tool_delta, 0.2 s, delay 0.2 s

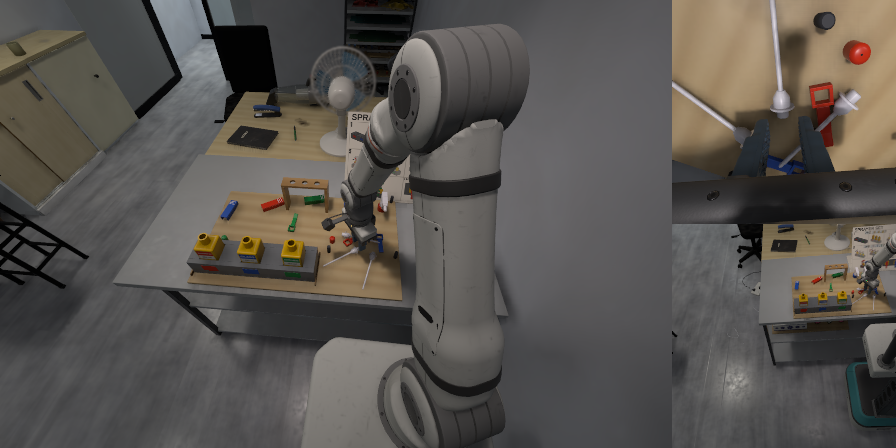R 69 651 449, 7 100 4, -47 0 89, 26. Base. Camera 1489, 0 78 63, 100 0 0

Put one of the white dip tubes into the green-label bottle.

R500500502501500500500
